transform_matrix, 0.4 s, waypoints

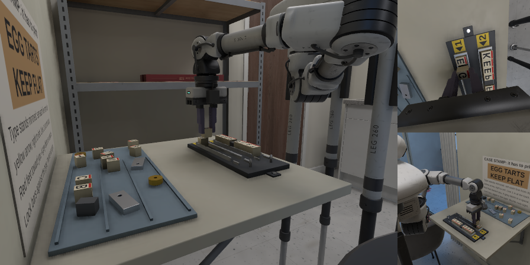R 577 -77 68, 0 0 -100, -100 0 0, 25. Base. Camera 913 515 194, -45 -87 -20, -88 47 -2
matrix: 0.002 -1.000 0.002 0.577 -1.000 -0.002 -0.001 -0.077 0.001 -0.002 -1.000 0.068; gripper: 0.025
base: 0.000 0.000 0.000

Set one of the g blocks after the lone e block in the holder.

matrix: 0.001 -1.000 0.002 0.577 -1.000 -0.001 -0.001 -0.078 0.001 -0.002 -1.000 0.046; gripper: 0.017
